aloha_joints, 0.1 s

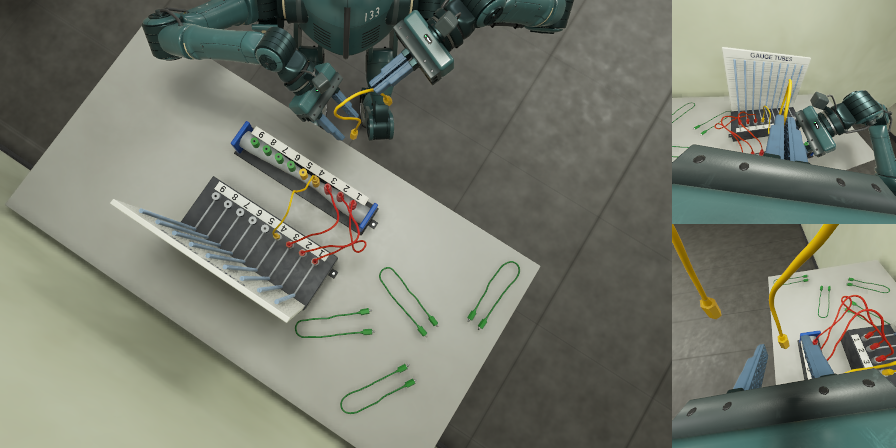R joints 127 35 -83 99 -68 63 11, 447 1 338, 43 64 -64, 87 -49 9, 48. L joints 141 42 -86 90 -55 56 9, 431 57 491, 54 -77 -35, -82 -58 0, 3. Torso joints 195. Base. Camera 775 -8 1187, -13 -1 -99, -3 100 0
[2.467, 0.739, -1.498, 1.565, -0.965, 0.979, 0.153, 0.03, 2.211, 0.610, -1.441, 1.722, -1.187, 1.101, 0.189, 0.44, 0.195, 0.000, 0.000, 0.000]

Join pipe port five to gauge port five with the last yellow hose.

[2.467, 0.739, -1.498, 1.565, -0.966, 0.978, 0.154, 0.00, 2.209, 0.610, -1.442, 1.726, -1.193, 1.095, 0.192, 0.44, 0.195, 0.000, 0.000, 0.000]
